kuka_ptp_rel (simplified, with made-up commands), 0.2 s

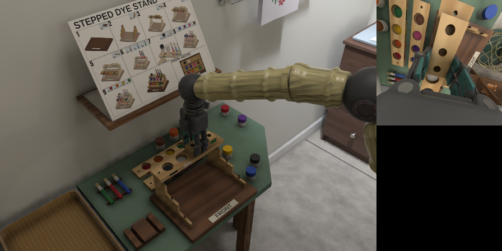R joints 157 -5 -5 89 7 -69 -76, 765 -221 180, 0 0 -100, -94 33 0, 42. Torso joints 321. Base. Camera 315 522 976, 42 -65 -63, -86 -51 -4

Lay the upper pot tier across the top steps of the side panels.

PTP_REL {A1 -0.22, A2 -0.18, A3 -0.27, A4 0.17, A5 0.33, A6 0.37, A7 -0.32}
GRIP(31.8)
